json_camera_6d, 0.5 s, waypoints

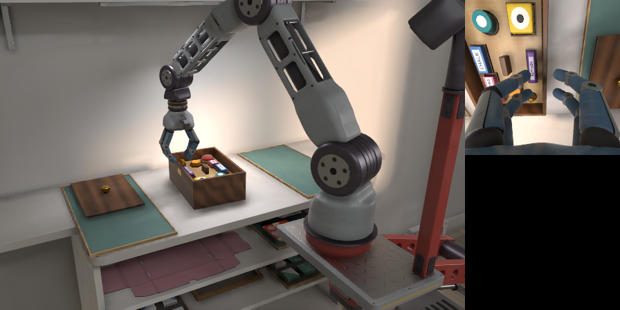R -168 1 1358, 0 94 35, -90 15 -40, 36, tips 18 -26 147, 18 26 147, -18 26 147, -18 -26 146. Base. Camera 601, 0 -94 -35
{"arm": {"position": [-0.168, 0.001, 1.358], "rotation": [0.428, 0.316, -0.847, -0.904, 0.146, -0.403], "gripper": 0.036, "thumb": [0.018, -0.026, 0.147], "index": [0.018, 0.026, 0.147], "middle": [-0.018, 0.026, 0.147], "ring": [-0.018, -0.026, 0.146]}, "base": [0.000, 0.000, 0.000]}

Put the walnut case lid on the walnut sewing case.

{"arm": {"position": [-0.370, 0.027, 1.333], "rotation": [0.465, 0.308, -0.830, -0.885, 0.161, -0.436], "gripper": 0.036, "thumb": [0.018, -0.026, 0.147], "index": [0.018, 0.026, 0.147], "middle": [-0.018, 0.026, 0.147], "ring": [-0.018, -0.026, 0.147]}, "base": [0.000, 0.000, 0.000]}
